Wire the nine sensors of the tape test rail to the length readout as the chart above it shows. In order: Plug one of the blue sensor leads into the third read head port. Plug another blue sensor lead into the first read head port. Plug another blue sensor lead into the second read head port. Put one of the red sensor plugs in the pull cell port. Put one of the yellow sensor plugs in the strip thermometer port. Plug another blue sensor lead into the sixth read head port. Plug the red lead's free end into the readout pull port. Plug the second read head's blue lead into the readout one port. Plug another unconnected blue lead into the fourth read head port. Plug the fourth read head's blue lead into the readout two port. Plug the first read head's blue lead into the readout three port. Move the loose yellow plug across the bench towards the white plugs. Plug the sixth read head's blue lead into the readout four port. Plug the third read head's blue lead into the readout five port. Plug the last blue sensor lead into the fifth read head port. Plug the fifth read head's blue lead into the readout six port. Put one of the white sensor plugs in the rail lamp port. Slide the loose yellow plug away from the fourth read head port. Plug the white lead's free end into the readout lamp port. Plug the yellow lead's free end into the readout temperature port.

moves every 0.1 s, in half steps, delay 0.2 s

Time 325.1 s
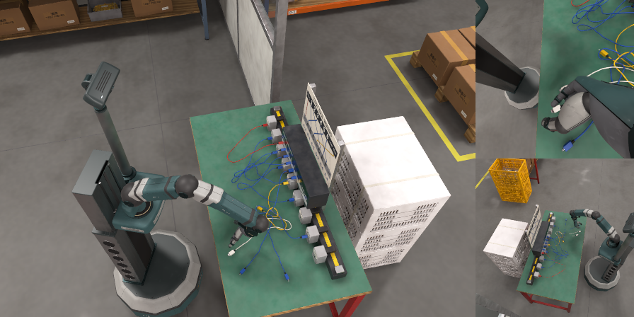C552 R481933458436565458511561578017t515525625i516569626m507543574e438841479

R499500496 B500500461
B500500477
B506500493
R501498504 B519500500
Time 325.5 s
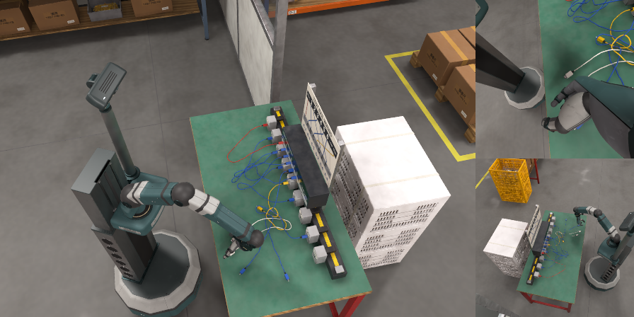C552 R475933444432565465519561577017t515525625i516569626m507543574e435842470

B534500501
B547500501
B555500501
B556500500
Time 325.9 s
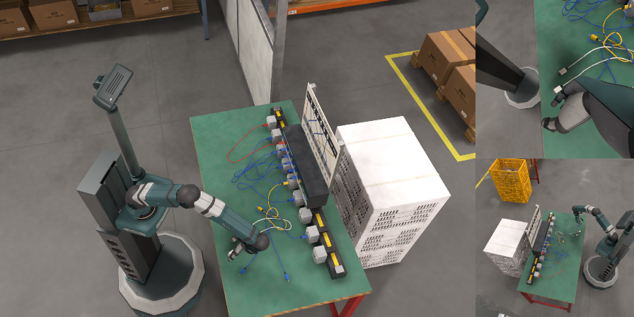C552 R490932440433565465519561577017t515525625i516569626m507543574e447841467

B550500500
B540500500
B525500500
hold
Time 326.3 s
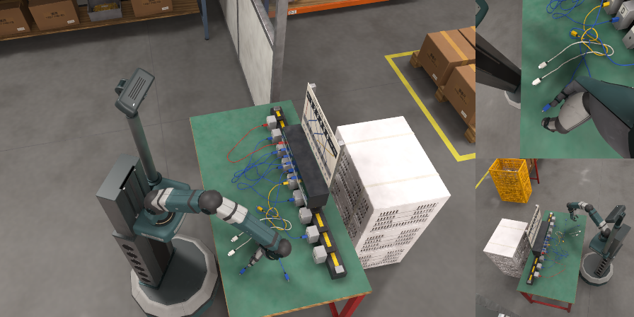C552 R508933435432565465519561577017t515525625i516569626m507543574e467841460

hold
R496498501
hold
hold
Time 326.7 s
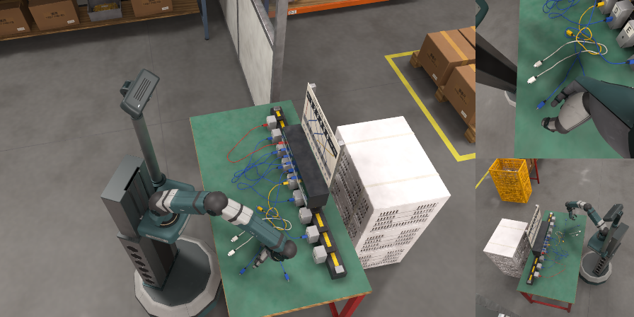C552 R509932434432565465519561577017t515525625i516569626m507543574e469841459

hold
R494502506508486503500
R491508514518472507500
R485512522529458511500
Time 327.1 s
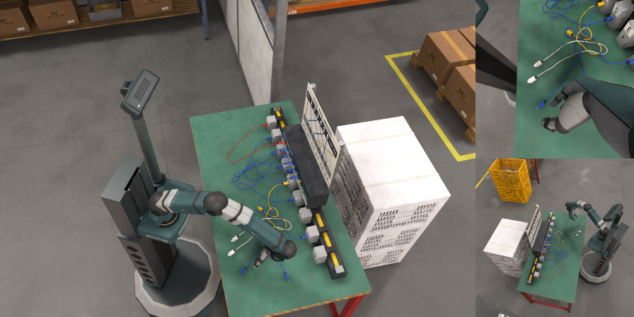C552 R509933434433565464516560579017t515525625i516569626m507543574e469842460

R481514526538450514500
R478516526544448514500
R481516526546448514500
R480518525549450514500
